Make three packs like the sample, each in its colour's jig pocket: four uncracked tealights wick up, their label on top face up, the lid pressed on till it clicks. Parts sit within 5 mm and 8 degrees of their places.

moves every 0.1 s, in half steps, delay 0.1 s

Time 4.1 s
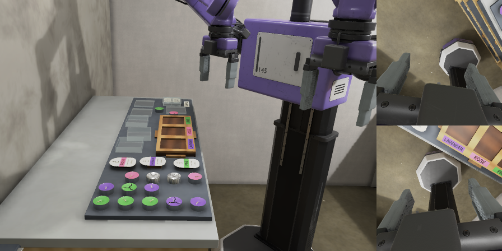C521 R522557488500600500436500577094e490486561 L564547391500600500436500577094e648498415

B500500415
L500498502 B500500415
B500500417
B500500420
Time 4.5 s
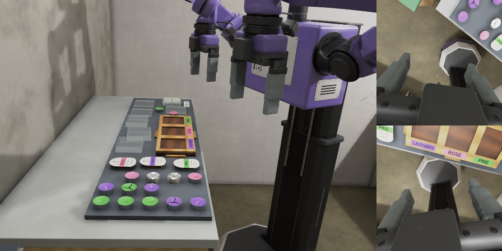C521 R513557508500600500457500590094e500486586 L530547404500600500456500590094e618498407

B500500424
B500500430
B500500437
B500500445
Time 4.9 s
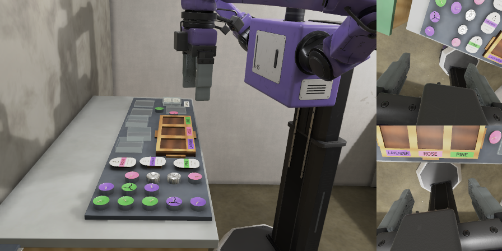C521 R510557527500600500476500597094e513486607 L504547422500600500476500597094e589498406

L502500498 B500500454
L502500498 B499500464
B500500474
R502500498 L504500498 B500500484
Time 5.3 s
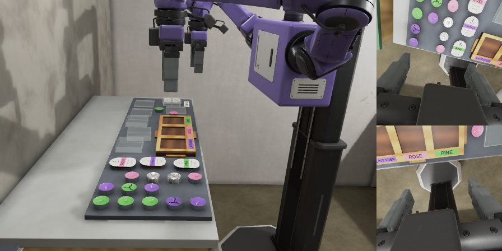C521 R510557538500600500489500599094e524486618 L491547434500600500488500599094e572498409

R500500496 L504500496
R500500496
hold
hold
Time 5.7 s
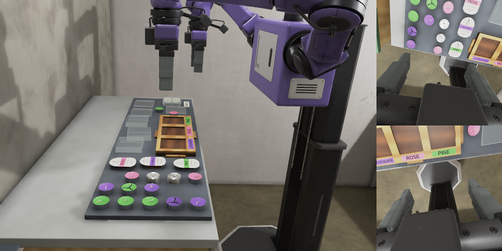C521 R510557539500600500491500600094e527486620 L490547436500600500490500600094e569499409

hold
hold
R498500500
R492502498498502504500
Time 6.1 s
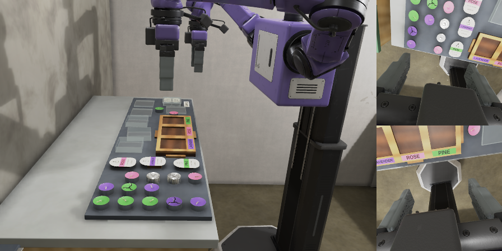C521 R510557539500600500491500600094e527486620 L490547436500600500490500600094e569499409

R476504491496506508500
R453508484493512516500
R427510475489518526500
R401512465482524535500
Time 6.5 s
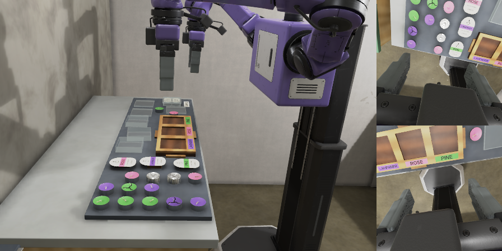C521 R506558537495600498494502600094e526486619 L490547436500600500490500600094e569499409

R378512454476528543500e489502479
R358508447470530549500e487502475
R345500439462530552500e485504471
R337490432455526556500e483506471
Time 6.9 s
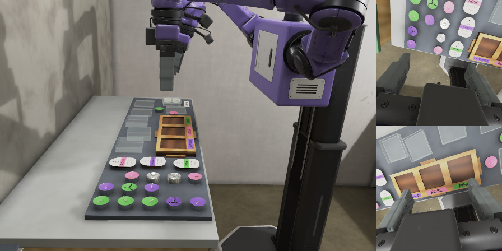C521 R487560530472595488508514599094e524486616 L490547436500600500490500600094e569499409

R337484426447522556500e481508467
R345476421443514553500e480510465
R360472413440502549500e480512463
R384476409440490541500e478514461
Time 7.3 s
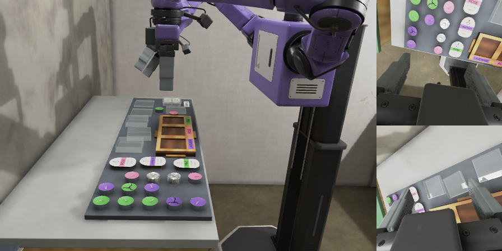C521 R461558519444577470511543590094e521488610 L490547436500600500490500600094e569499409

R414486408443476529500e480514459
R446502411451466516500e480516457
R478524419462456502500e480520457
R505550434476450489500e480522457
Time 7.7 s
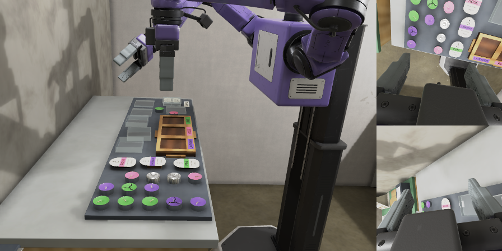C521 R447556504439555443493568573094e518490603 L490547436500600500490500600094e569498409

R528578457493448478500e480524457
R543604486512448466500e480526459
R551624518530454459500e482526459
R552636552546462456500e486524459
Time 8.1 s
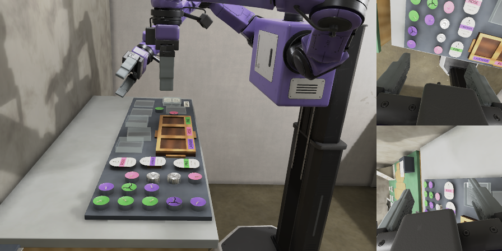C521 R451567497464558427482573566094e515493596 L490547436500600500490500600094e569499409

R544638582558472457500e488522459
R533630608568482459500e490520459
R520614623572492465500e492518462
R510594633575500473500e494516464
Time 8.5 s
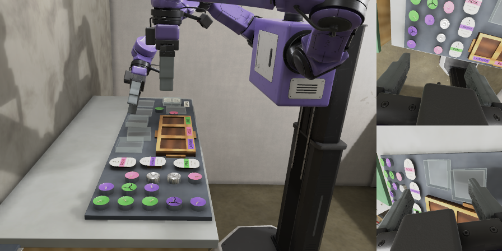C521 R458589509491583445485554583094e513497590 L490547436500600500490500600094e569498409

R500574632573506481500e495516468
R492554626567508487500e497514472
R489536612558510493500e497512476
R486522591546508498500e499508480
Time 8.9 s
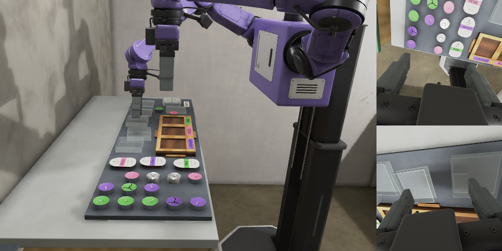C521 R458601532500599483492517598094e511500584 L490547436500600500490500600094e569499409

R487512567536506500500e499506484
R492506542522504501500e501502488
R497502522e500500492
R500502510506502500500e500502496
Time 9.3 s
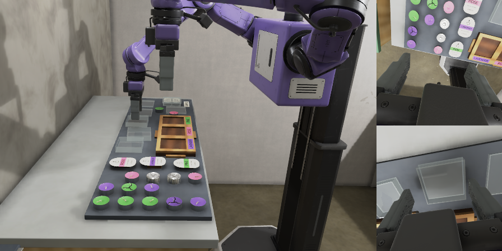C521 R456603540500600498494502600094e511501583 L490547436500600500490500600094e569498409

R500500502
hold
hold
L500502502500502500500
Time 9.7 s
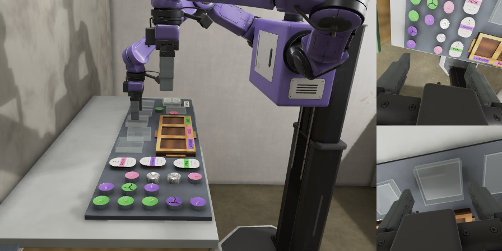C521 R456603541500600500495500600094e511501582 L490547436500600500490500600094e569499409

L494510510500516500500
L487520521500530500500
L478534535500542500500
L472544547500548500500
L467554557500550500500
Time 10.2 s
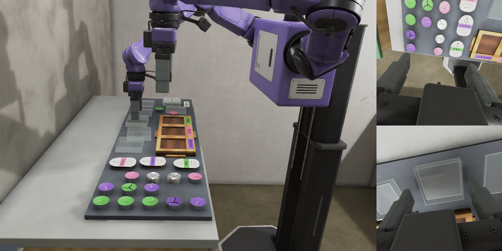C521 R456603541500600500495500600094e511501582 L488549438500600500503500600094e567499410

L465558560500552500500
L463560564502550502500
L461562564502550502500e443518519
L461562566502550502500e441522521
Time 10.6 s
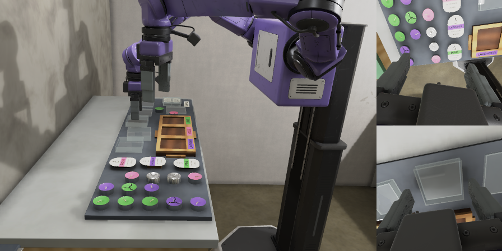C521 R456603541500600500495500600094e511501582 L483558447501600499530500595094e559500413

L461562566500552502500
L461562566500552500500
L461562566500552502500
L461562566502550502500
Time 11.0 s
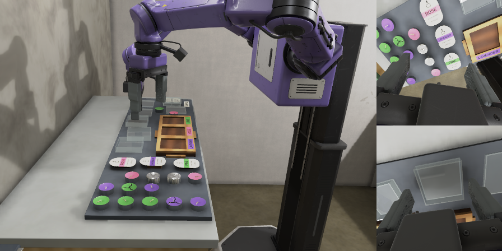C521 R456603541500600500495500600094e511501582 L477568457500600500555500583094e549503417

L461562566502550502500
L461562564502550502500e442536537
L461562564500550500500e442538541
L461562566500550502500e444542543
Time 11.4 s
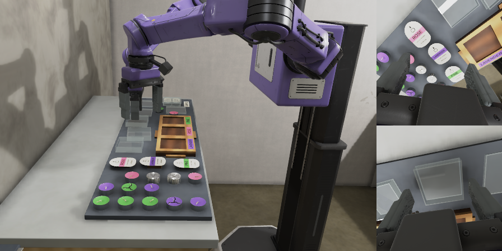C521 R456603541500600500495500600094e511501582 L471578468500600500576500565094e539506423

L461562566500550502500
L463564566500550502500
L463564564502552502500
L467564557502552500500
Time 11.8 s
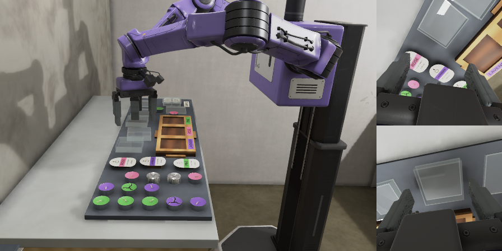C521 R456603541500600500495500600094e511501582 L464588478500600500591500542094e530513430

L470564549502550502500
L478562535500544502500
L485556523500536502500e481544521
L493538514500524502500
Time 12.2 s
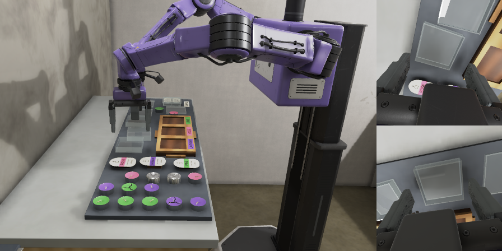C521 R456603541500600500495500600094e511501582 L460598486501600500599499516094e524520438

hold
L500508502
L500502500
hold
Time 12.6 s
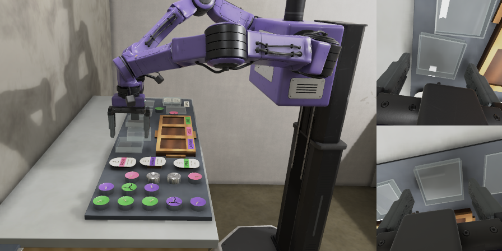C521 R456603541500600500495500600094e511501582 L459603488500600500600500505094e523524439

hold
R502522504 L500522500
R502540506 L500542500
R502546506 L502546500
R500532504 L500532500
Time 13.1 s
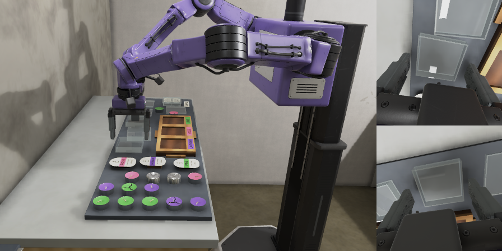C521 R456606541500600500495500600094e511502582 L459605488500600500600500505094e523525439

L500516500
hold
R502500500
R502502500500500500480 L500500500500500500480
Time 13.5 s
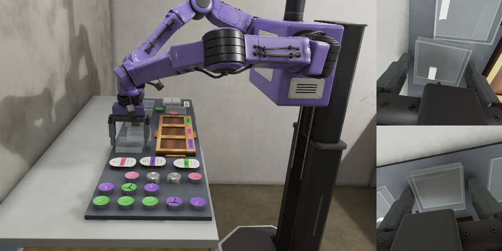C521 R456610542500600500495500600094e510504582 L459610488500600500600500505094e522527440

R500502500
hold
hold
R500496500 L500496500
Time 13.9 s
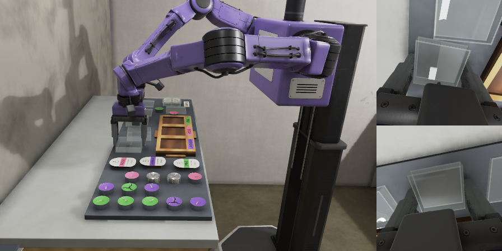C521 R456610542500600500495500600078e510504581 L459610488500600500600500505078e522527440

R500474500 L500476500
R504450500 L506450500
R530430501 L532432501e519458473
R566428503 L566428503e532454453
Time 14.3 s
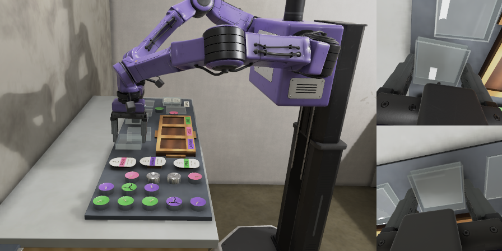C521 R456606542500600500495500600078e511502582 L459606488500600500600500505078e522525440

R604446505 L604446505e543456440
R630468506 L630468506e551462432
R642492506 L642492504e553470434
R640508508 L640508506e547480446
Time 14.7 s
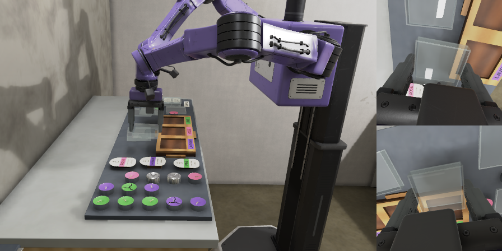C521 R472597542499600500495500600078e518489584 L474597488499600500600501505078e528518431

R614528507 L614528505e532494463
R582542506 L582542504e517508477
R546538504 L546538502e507512488
hold
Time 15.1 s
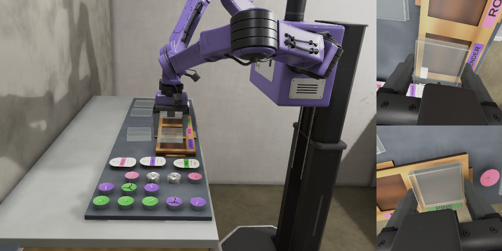C521 R489601543500600500495500600078e525482583 L492601489499600500600501505078e535516424

hold
hold
hold
hold
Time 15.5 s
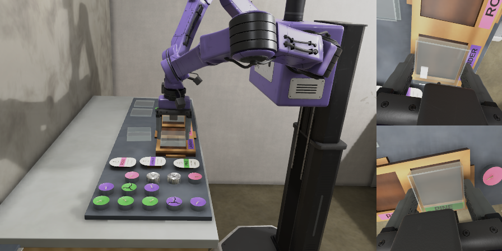C521 R490603543500600500495500600078e525482582 L493603489500600500600500505078e535517423

R500504500 L500504500
R498508500 L500508502
R500512500 L502512502
R500514500 L502514502
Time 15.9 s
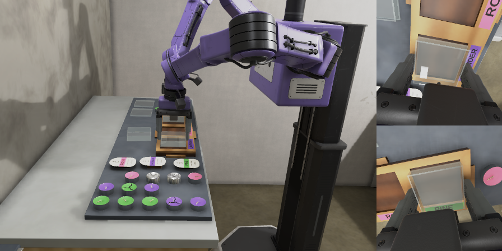C521 R490604543500600500495500600078e524482581 L493604489500600500600500505078e535517423

R500514500 L500516500
R500514500 L500514500
R500510500 L500510500
hold
